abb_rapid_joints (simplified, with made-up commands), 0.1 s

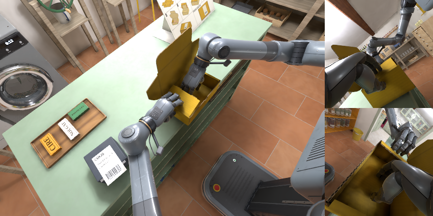R joints 36 37 -37 105 75 -76 -36, 519 -40 19, 0 0 -100, 2 100 0, 50, tips 17 14 123, 27 80 125, 6 80 125, -16 80 121. L joints 39 66 -63 90 -14 55 69, 508 99 83, 2 -67 -75, -2 75 -67, 34, tips 17 -22 124, 26 -71 124, 6 -72 124, -15 -71 121. Torso joints 646. Base. Camera 311 339 646, 37 -32 -87, -75 -65 -8
T_ROB_R: MoveAbsJ [35.9,36.9,-37.3,105.3,75.3,-76.2,-36.4], v10, fine, tool0;
T_ROB_R: g_MoveTo 49.9;
T_ROB_R: Set_thumb [16.8,13.6,123.4];
T_ROB_R: Set_index [26.6,80.0,124.7];
T_ROB_R: Set_middle [5.6,80.1,124.5];
T_ROB_R: Set_ring [-15.6,80.2,121.0];
T_ROB_L: MoveAbsJ [38.5,66.0,-62.7,90.4,-14.4,54.5,69.3], v10, fine, tool0;
T_ROB_L: g_MoveTo 33.7;
T_ROB_L: Set_thumb [16.8,-21.8,123.5];
T_ROB_L: Set_index [25.8,-71.4,124.5];
T_ROB_L: Set_middle [5.6,-72.5,124.3];
T_ROB_L: Set_ring [-14.7,-71.0,120.8];
Set_torso [646.4];
Set_base [0.0,0.0,0.0];

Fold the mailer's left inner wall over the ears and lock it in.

T_ROB_R: MoveAbsJ [35.8,36.4,-38.2,103.7,74.9,-76.0,-36.9], v80, fine, tool0;
T_ROB_R: Set_thumb [17.7,16.7,123.4];
T_ROB_R: Set_index [26.5,82.1,125.2];
T_ROB_R: Set_middle [5.6,84.2,126.2];
T_ROB_R: Set_ring [-15.1,80.4,121.0];
T_ROB_L: MoveAbsJ [45.3,68.2,-67.6,91.8,-21.6,50.7,77.5], v300, fine, tool0;
T_ROB_L: g_MoveTo 32.1;
T_ROB_L: Set_thumb [17.0,-22.0,123.5];
T_ROB_L: Set_index [25.5,-71.5,124.3];
T_ROB_L: Set_middle [5.6,-70.9,124.3];
T_ROB_L: Set_ring [-15.0,-71.0,120.8];
Set_torso [645.4];
